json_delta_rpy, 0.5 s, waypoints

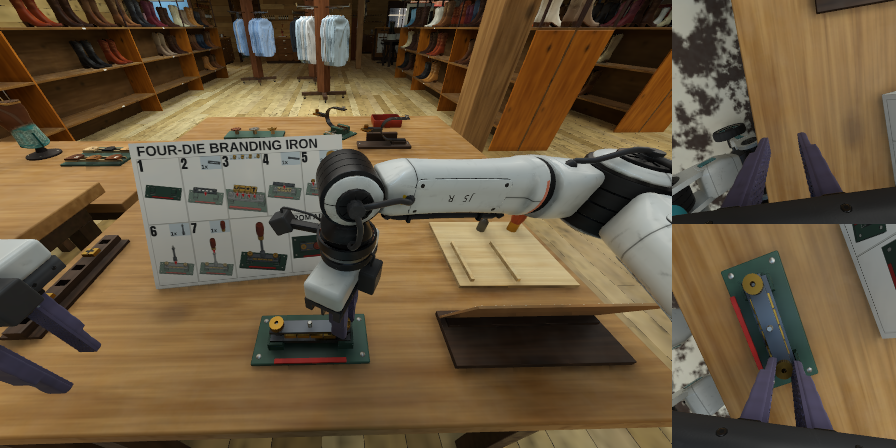R 364 -59 58, 0 0 -100, 81 -58 0, 21. L 340 310 98, 0 0 -100, 99 -13 0, 38. Base. Head -9 39. Camera 155 -13 442, 77 -12 -63, -15 -99 0

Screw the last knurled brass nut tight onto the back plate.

{"right": {"position": {"x": 0.1, "y": 0.0, "z": -1.0}, "rotation": {"roll": -0.1, "pitch": 0.0, "yaw": -63.4}, "grip": 0.08}, "left": {"position": {"x": 0.2, "y": -0.1, "z": -0.1}}, "base": {"forward": 0.1, "left": -0.1, "turn_left": 0.0}}
